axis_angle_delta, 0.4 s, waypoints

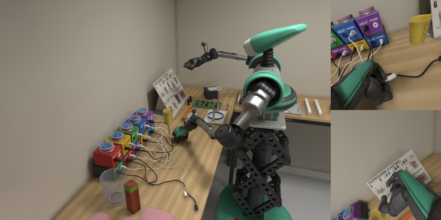R 552 -243 361, 51 72 -47, 76 -63 -16, 16, tips 17 25 107, 17 69 108, 7 44 74, -10 40 66, -21 39 60. L 482 122 -3, 5 -33 -94, -98 -19 1, 10, tips 18 -29 107, 18 -63 108, 7 -44 74, -10 -40 66, -21 -39 60. Base. Camera 49 1494 895, 33 -84 -43, -94 -35 -4

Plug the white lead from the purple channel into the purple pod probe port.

right position: 0.0 0.0 0.0; gripper: 1.6; thumb: 0.0 0.0 0.0; middle: 0.0 0.0 0.0; ring: 0.0 0.0 0.0; little: 0.0 0.0 0.0
left position: 0.2 -0.2 -1.0; rotation: 0.06 0.04 1.00 4.6; gripper: 0.3; thumb: 0.0 -0.5 -0.2; index: 0.1 0.7 -0.3; middle: 0.0 0.0 -0.2; ring: 0.0 0.0 -0.2; little: 0.0 0.0 -0.2
base: 0.0 0.0 0.0
